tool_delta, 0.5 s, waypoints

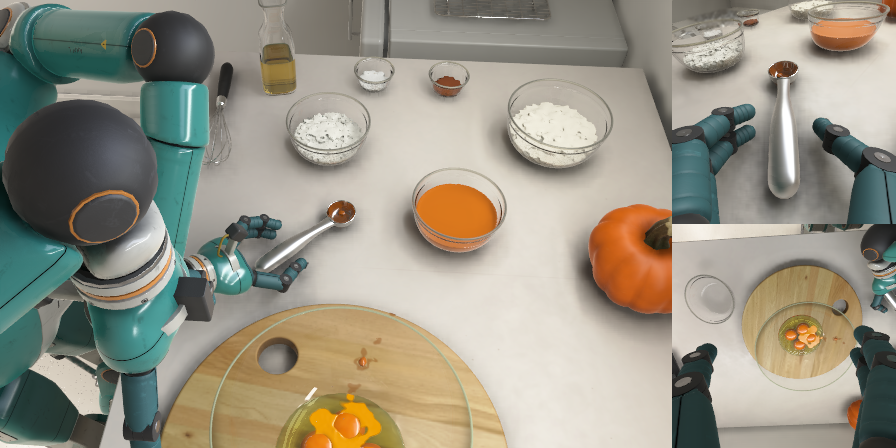R -125 479 224, 0 100 0, 6 0 100, 126, tips 0 -75 146, 12 74 147, -12 74 147. L -75 809 588, 68 41 61, 61 14 -78, 55, tips 0 37 146, 12 -35 146, -12 -36 147. Camera 834, 0 79 62, 100 0 0

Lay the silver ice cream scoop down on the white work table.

L548495481500500500501t500500500i500500500m500499500
